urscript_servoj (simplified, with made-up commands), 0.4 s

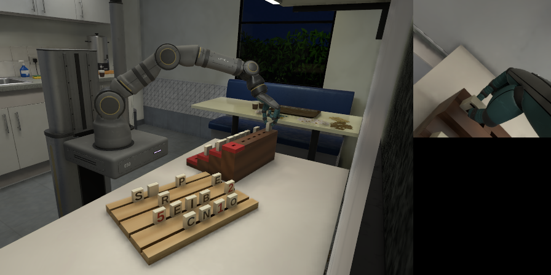R joints -48 44 -9 60 -25 54 61, 543 352 1005, -1 0 -100, 99 -13 -1, 7, tips 13 25 104, 13 53 105, 6 38 52. Torso joints 550. Base. Camera 842 -627 1274, -48 81 -32, 85 52 4
servoj([-0.8357, 0.7749, -0.1612, 1.0401, -0.4430, 0.9467, 1.0628])
rq_move(232)
set_thumb([0.013, 0.025, 0.104])
set_index([0.013, 0.053, 0.105])
set_middle([0.006, 0.038, 0.052])
set_torso([0.550])
set_base([0.000, 0.000, 0.0000])

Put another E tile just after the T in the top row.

servoj([-0.8319, 0.7735, -0.1583, 1.0231, -0.4393, 0.9622, 1.0521])
rq_move(224)
set_thumb([0.013, 0.023, 0.104])
set_index([0.012, 0.056, 0.105])
set_middle([0.005, 0.037, 0.060])
set_base([0.000, 0.000, -0.0001])
